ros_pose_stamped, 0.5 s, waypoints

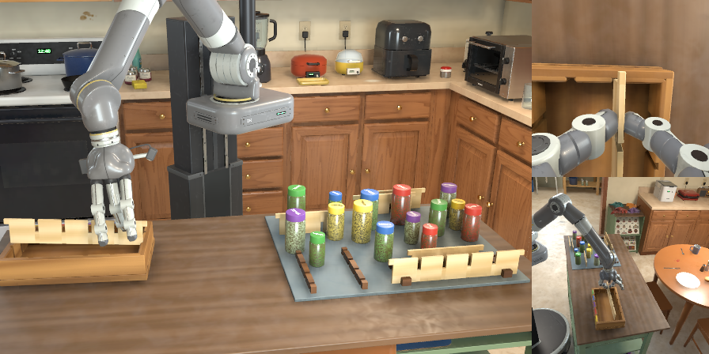R 318 -531 115, 18 5 -98, 78 -62 11, 0, tips 0 -13 175, 30 96 176, 0 10 177, -30 94 176. Base. Camera 1414 -1100 660, -69 63 -35, 67 74 0
pose: {position: {x: 0.3176, y: -0.5310, z: 0.1153}, orientation: {x: 0.894, y: 0.438, z: 0.092, w: 0.017}}
gripper: {position: 0.0000}
thumb: {thumb_x: 0.0000, thumb_y: -0.0128, thumb_z: 0.1751}
index: {index_x: 0.0303, index_y: 0.0956, index_z: 0.1757}
middle: {middle_x: 0.0000, middle_y: 0.0098, middle_z: 0.1774}
ring: {ring_x: -0.0303, ring_y: 0.0939, ring_z: 0.1759}
base: {forward: 0.0000, left: 0.0000, turn_left: 0.000}

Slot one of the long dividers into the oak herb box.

pose: {position: {x: 0.3150, y: -0.5334, z: 0.0973}, orientation: {x: 0.894, y: 0.435, z: 0.110, w: 0.015}}
thumb: {thumb_x: 0.0000, thumb_y: 0.0068, thumb_z: 0.1651}
index: {index_x: 0.0303, index_y: 0.0952, index_z: 0.1758}
middle: {middle_x: 0.0000, middle_y: -0.0207, middle_z: 0.1596}
ring: {ring_x: -0.0303, ring_y: 0.0940, ring_z: 0.1758}
base: {forward: -0.0001, left: 0.0000, turn_left: 0.000}
